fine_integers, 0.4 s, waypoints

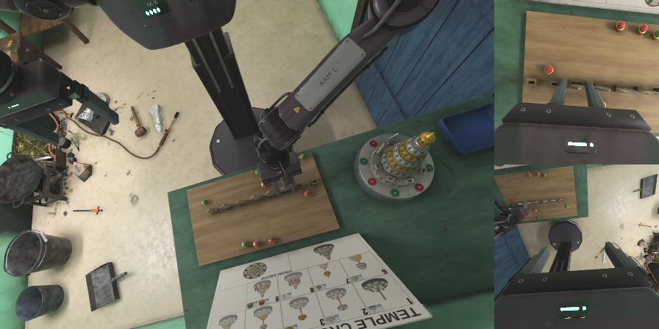R 363 -201 456, 0 0 -100, 0 -100 0, 110. L 473 116 42, 41 1 -91, 1 -100 0, 36. Base. Camera 640 101 778, -35 -10 -93, 23 95 -19
36328,-20056,45595,31404,12,-30,11000,47343,11580,4180,-30686,-111,-6507,3625,0,0,0

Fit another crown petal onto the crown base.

36318,-20050,45600,31393,13,-30,11000,47338,11571,4241,-30694,-78,-6506,25,8,0,1
